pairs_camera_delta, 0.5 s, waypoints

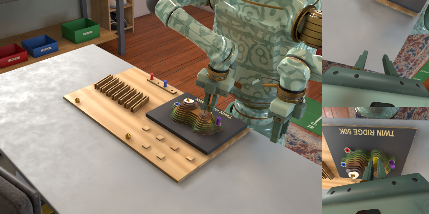R 161 -1 1203, -11 80 59, 86 38 -35, 11. L 326 74 998, -3 83 56, 66 -41 63, 44. Base. Camera 755, 3 -83 -56

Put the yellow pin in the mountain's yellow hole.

R: position x=+2 y=+3 z=+2 rotation rx=-1.4 ry=+1.6 rz=-2.5 grip=-11 | L: position x=-1 y=+0 z=+1 | base forward=+0 left=+0 turn_left=+0.0
